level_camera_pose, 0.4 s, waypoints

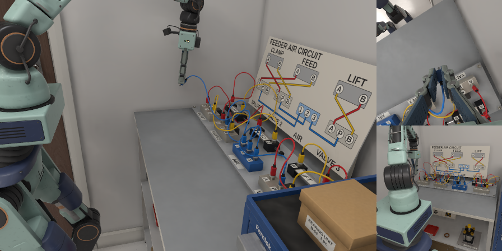R -19 312 1107, -12 99 0, 0 0 100, 12. Base. Camera 504, 1 43 90, 100 -2 0
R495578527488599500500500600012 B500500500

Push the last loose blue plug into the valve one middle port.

R508574532522597508467500594000
